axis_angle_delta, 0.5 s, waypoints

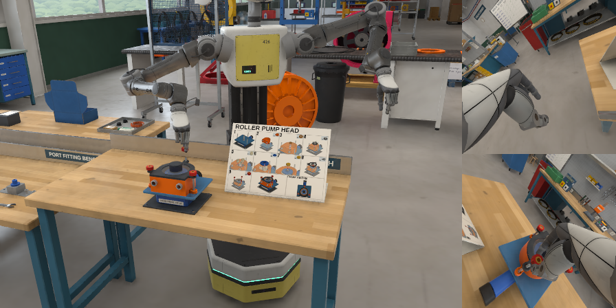R 472 -393 1054, 0 0 -100, 100 0 0, 11, tips 16 32 134, 17 71 135, 7 48 68, -11 47 60. L 486 477 1160, 0 -1 -100, -100 0 0, 24, tips 14 -23 134, 16 -79 135, 7 -47 80, -11 -44 72. Base. Camera 2111 -485 1638, -92 16 -35, 18 98 -2

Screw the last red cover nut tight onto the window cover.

right position: 0.0 0.0 -3.3; gripper: 0.0; thumb: 0.1 1.2 -0.3; index: 0.2 -1.2 -0.3; middle: 0.0 0.0 0.0; ring: 0.0 0.0 0.0
left position: 0.0 0.0 0.0; gripper: 2.4; thumb: 0.0 0.0 0.1; index: 0.0 0.0 -0.1; middle: 0.0 0.0 0.1; ring: 0.0 0.0 0.0
base: 0.0 0.0 0.0
